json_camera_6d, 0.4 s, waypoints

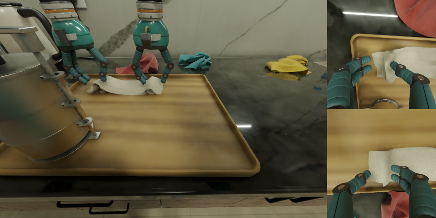R -34 -101 354, -3 74 68, -100 -2 -2, 45, tips 0 -34 147, 12 29 147, -12 29 147. L -227 -103 357, 5 74 68, 100 -4 -3, 42, tips 0 28 145, 12 -32 147, -12 -30 147. Base. Head 0 42. Camera 1050, 0 -74 -67
{"right": {"position": [-0.034, -0.101, 0.354], "rotation": [0.001, 0.678, -0.735, -1.000, -0.019, -0.019], "gripper": 0.045, "thumb": [0.000, -0.034, 0.147], "index": [0.012, 0.029, 0.147], "middle": [-0.012, 0.029, 0.147]}, "left": {"position": [-0.227, -0.103, 0.357], "rotation": [-0.002, -0.676, 0.737, 0.999, -0.036, -0.030], "gripper": 0.042, "thumb": [0.000, 0.028, 0.145], "index": [0.012, -0.032, 0.147], "middle": [-0.012, -0.030, 0.147]}, "base": [0.000, 0.000, 0.000], "head": [-0.001, 0.734]}

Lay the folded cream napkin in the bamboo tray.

{"right": {"position": [-0.007, -0.134, 0.310], "rotation": [0.010, 0.674, -0.739, -1.000, 0.014, 0.000], "gripper": 0.040, "thumb": [0.000, -0.030, 0.146], "index": [0.012, 0.028, 0.147], "middle": [-0.012, 0.028, 0.147]}, "left": {"position": [-0.246, -0.147, 0.318], "rotation": [0.006, -0.674, 0.739, 1.000, -0.001, -0.009], "gripper": 0.041, "thumb": [0.000, 0.029, 0.145], "index": [0.012, -0.028, 0.146], "middle": [-0.012, -0.029, 0.146]}, "base": [0.000, 0.000, 0.000], "head": [0.000, 0.734]}
